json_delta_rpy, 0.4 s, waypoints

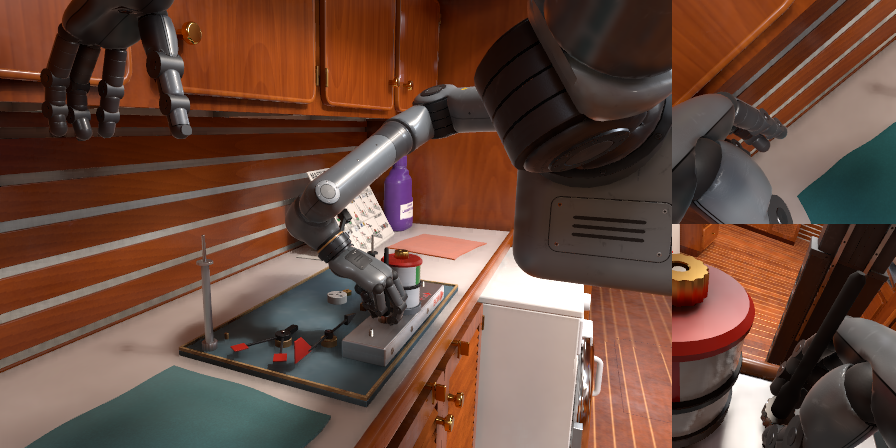R 383 -122 64, -10 -30 -95, -98 17 5, 23, tips 14 28 123, 25 67 124, 6 67 124, -13 40 63. L 431 336 396, 0 0 -100, -100 0 0, 96, tips 17 13 122, 29 -106 123, 6 -107 125, -18 -107 121. Base. Camera 48 630 390, 49 -85 -20, -87 -50 -1

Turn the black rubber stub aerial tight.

{"right": {"position": {"x": -3.4, "y": -1.1, "z": 1.3}, "rotation": {"roll": -0.4, "pitch": 0.2, "yaw": 55.7}, "grip": 0.23, "thumb": {"thumb_x": 2.2, "thumb_y": 1.7, "thumb_z": -0.4}, "index": {"index_x": -0.2, "index_y": -0.6, "index_z": 0.0}, "middle": {"middle_x": 0.0, "middle_y": -0.3, "middle_z": -0.3}, "ring": {"ring_x": 0.0, "ring_y": 0.0, "ring_z": 3.5}}, "left": {"position": {"x": -2.6, "y": -2.2, "z": 1.0}, "rotation": {"roll": 0.2, "pitch": 0.2, "yaw": 0.1}}, "base": {"forward": 0.1, "left": 0.0, "turn_left": 0.0}}
